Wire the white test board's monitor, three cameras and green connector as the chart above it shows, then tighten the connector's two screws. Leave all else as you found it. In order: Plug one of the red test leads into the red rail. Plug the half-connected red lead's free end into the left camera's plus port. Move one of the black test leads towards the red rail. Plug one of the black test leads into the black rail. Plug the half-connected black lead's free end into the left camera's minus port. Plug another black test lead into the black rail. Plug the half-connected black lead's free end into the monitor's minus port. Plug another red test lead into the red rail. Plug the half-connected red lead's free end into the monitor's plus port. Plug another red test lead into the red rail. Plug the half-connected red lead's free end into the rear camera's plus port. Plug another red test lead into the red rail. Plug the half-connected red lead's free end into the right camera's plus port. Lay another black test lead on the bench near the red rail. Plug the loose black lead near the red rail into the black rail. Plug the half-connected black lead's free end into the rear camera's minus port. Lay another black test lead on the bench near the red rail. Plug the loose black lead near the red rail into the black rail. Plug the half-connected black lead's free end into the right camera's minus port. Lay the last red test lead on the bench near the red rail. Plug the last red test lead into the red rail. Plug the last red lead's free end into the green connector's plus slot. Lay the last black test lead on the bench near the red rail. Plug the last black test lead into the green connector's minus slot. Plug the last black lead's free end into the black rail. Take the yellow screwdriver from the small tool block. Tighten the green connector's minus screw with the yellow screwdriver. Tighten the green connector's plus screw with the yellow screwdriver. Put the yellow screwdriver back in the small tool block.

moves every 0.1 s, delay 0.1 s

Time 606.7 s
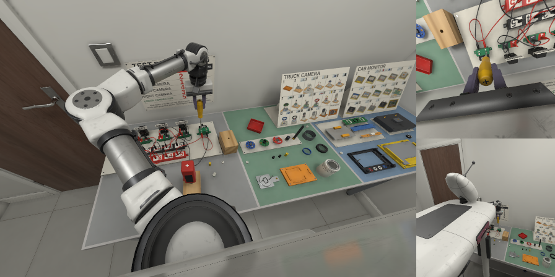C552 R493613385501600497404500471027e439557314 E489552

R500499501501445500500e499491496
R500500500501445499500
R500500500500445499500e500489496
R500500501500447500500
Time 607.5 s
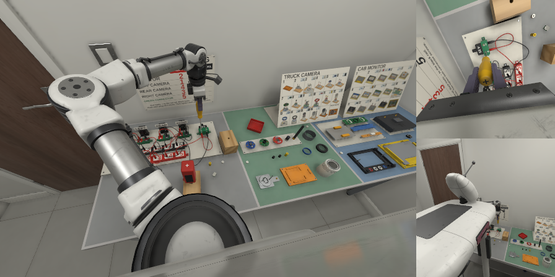C552 R493613385503600501520500402027e439548311 E489552

R500507500500499500500
R499506500500502500500
R500505500500516500500
R500505500500533500500e498509502
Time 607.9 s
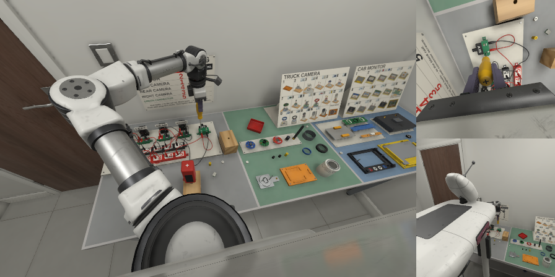C552 R493614385503600501519501402027e439549311 E489552

R500505500499546500500e498511503
R500505500499553500500e498513503
R500505499499556500500e499514504
R500505499499557500500e499513503
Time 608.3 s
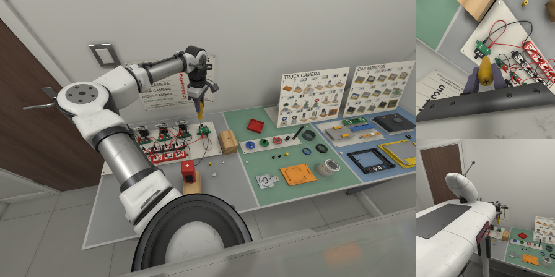C552 R493614385502600499451500413027e439553313 E489552

R499505499499557500500e499512503
R499505500499557500500e500512504
R499505500499557500500e500510503
R499505500499557500500e500510503
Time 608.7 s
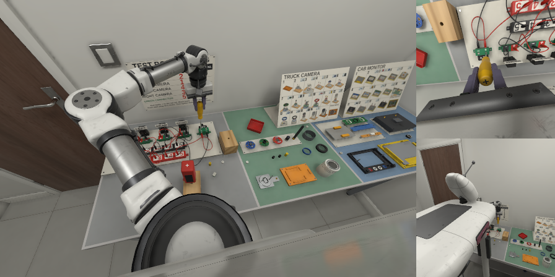C552 R493614385501600498402500479027e439557314 E489552

R499505500499557500500e499511502
R500505500499558500500e500508502
R500505500499558500500e500508502
R500505500499557500500e499508501
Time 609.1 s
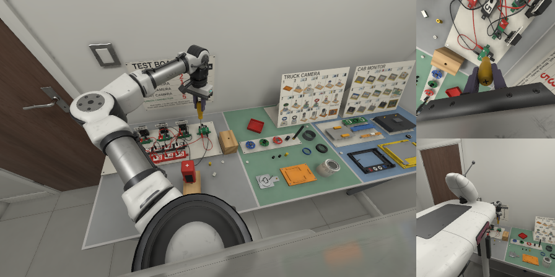C552 R493614385498600498420500560027e439560315 E489552

R499505500499557500500e498508500
R499505500499557500500e498508500
R500505500499557500500e498508500
R500505500499557501500e498506499
